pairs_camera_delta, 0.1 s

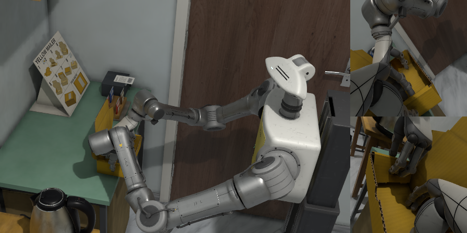R -219 139 2055, -9 81 58, -83 26 -49, 62, tips 12 12 133, 26 91 136, 7 89 135, -11 43 71. L -232 188 1932, -7 78 62, -21 60 -78, 26, tips 15 -30 134, 25 -72 135, 6 -74 135, -11 -44 71. Base. Camera 1347, 8 -81 -58

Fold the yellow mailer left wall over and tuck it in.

R: position x=+0 y=+10 z=+8 rotation rx=+0.8 ry=+1.0 rz=-1.4 grip=+4 thumb thumb_x=+0 thumb_y=+0 thumb_z=+1 index index_x=+0 index_y=-1 index_z=+0 middle middle_x=+0 middle_y=+8 middle_z=+2 ring ring_x=+0 ring_y=+0 ring_z=-1 | L: position x=-2 y=+8 z=+5 rotation rx=+0.0 ry=+1.9 rz=+1.2 grip=-7 thumb thumb_x=+0 thumb_y=-5 thumb_z=-1 index index_x=-1 index_y=+3 index_z=-1 middle middle_x=+0 middle_y=+3 middle_z=-1 ring ring_x=+0 ring_y=+0 ring_z=-3 | base forward=+0 left=+0 turn_left=+0.0
